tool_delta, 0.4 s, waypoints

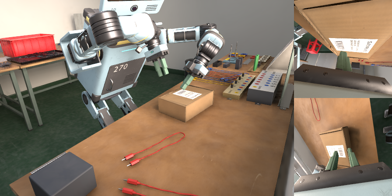R 62 274 913, 28 91 -30, -65 41 64, 30. L 156 339 887, -60 74 -29, 42 -1 -91, 0. Base. Camera 445, -2 40 92, 100 5 0

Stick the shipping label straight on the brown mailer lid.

R500500500500500500500 L510483520500500500500 B500500500
